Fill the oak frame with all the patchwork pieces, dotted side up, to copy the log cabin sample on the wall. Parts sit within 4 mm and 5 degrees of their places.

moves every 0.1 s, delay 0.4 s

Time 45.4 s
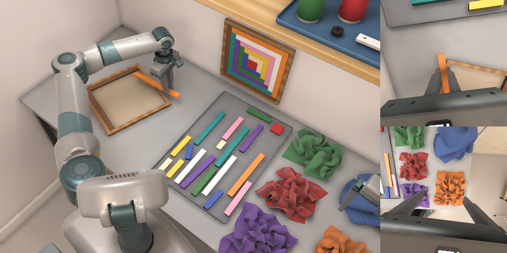C554 R613725333500600500572500430128e622680251 L473777498503600497437500422020e400704454

hold
hold
hold
L500499499501500500500
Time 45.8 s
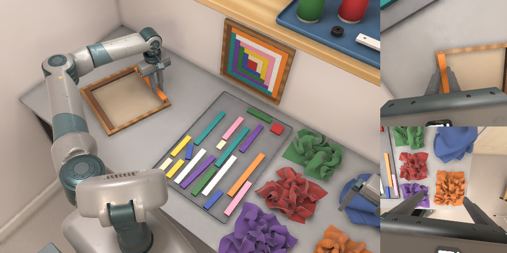C554 R613725333500600500572500430128e622679251 L463781500503600496417500444020e393704452

hold
hold
hold
hold
hold
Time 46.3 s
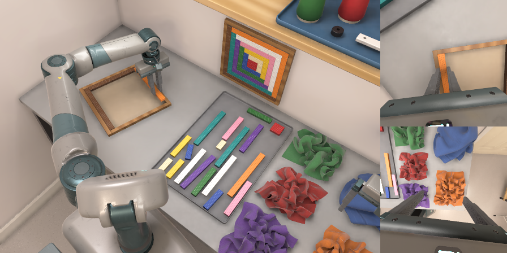C554 R613725333500600500572500430128e622680251 L462782500503600496416500445020e393704452

hold
hold
hold
hold
L500498499
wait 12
L500507499
L500514500
L499515501
L498508503
L498502502
L499501500501500501500
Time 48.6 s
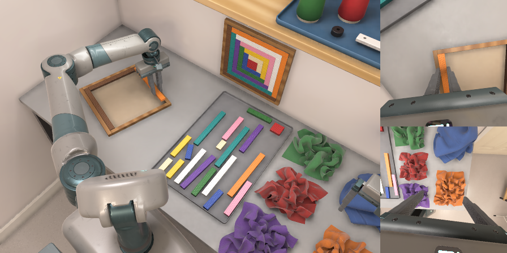C554 R613725333500600500572500430128e622680251 L462782500503600496416500445020e393704452

L499504499503500502500
L500506499504500503500
L501505500504500502500
L503502500
